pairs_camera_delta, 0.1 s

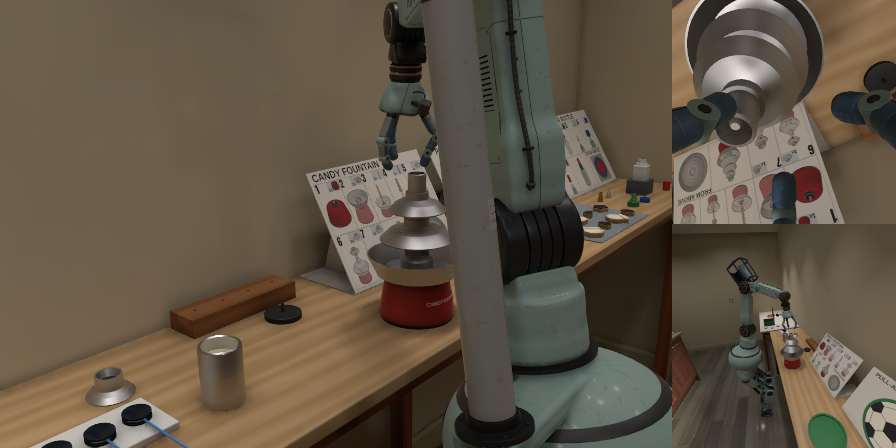R 128 -126 1276, 0 94 35, -98 -8 20, 67, tips 0 -42 146, 36 21 146, -36 21 146. Base. Camera 1369, -3 -96 -27

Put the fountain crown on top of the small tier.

position x=-38 y=+25 z=-28 rotation rx=+3.5 ry=-5.9 rz=+0.4 grip=+1 thumb thumb_x=+0 thumb_y=-1 thumb_z=+0 index index_x=+0 index_y=+0 index_z=+0 middle middle_x=-1 middle_y=+0 middle_z=+0 | base forward=+0 left=+0 turn_left=+0.0
